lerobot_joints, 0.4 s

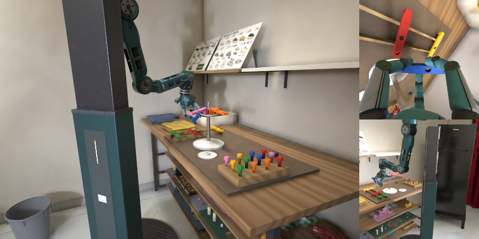R joints 35 4 100 8 -111 15, 402 -216 154, 41 -34 -85, 53 -67 52, 32, tips 0 -24 151, 19 11 152, -23 13 153. Torso joints 838. Base. Camera -741 -651 401, 88 42 -21, 43 -90 -3
{"j1.pos": 35.2, "j2.pos": 4.2, "j3.pos": 100.2, "j4.pos": 8.0, "j5.pos": -110.9, "j6.pos": 15.2, "grip.pos": 22, "thumb_x.pos": 0.0, "thumb_y.pos": -24.1, "thumb_z.pos": 151.3, "index_x.pos": 19.4, "index_y.pos": 11.2, "index_z.pos": 151.8, "middle_x.pos": -22.9, "middle_y.pos": 13.2, "middle_z.pos": 152.6, "t1.pos": 837.9, "forward.pos": 0.0, "left.pos": 0.0, "turn_left.pos": 0.0}

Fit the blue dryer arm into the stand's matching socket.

{"j1.pos": 37.1, "j2.pos": -0.9, "j3.pos": 111.5, "j4.pos": -7.7, "j5.pos": -111.6, "j6.pos": -23.7, "grip.pos": 10, "thumb_x.pos": 0.0, "thumb_y.pos": -21.1, "thumb_z.pos": 150.4, "index_x.pos": 15.4, "index_y.pos": 9.2, "index_z.pos": 149.6, "middle_x.pos": -15.8, "middle_y.pos": 9.2, "middle_z.pos": 149.5, "t1.pos": 837.9, "forward.pos": 0.2, "left.pos": 0.0, "turn_left.pos": 0.0}
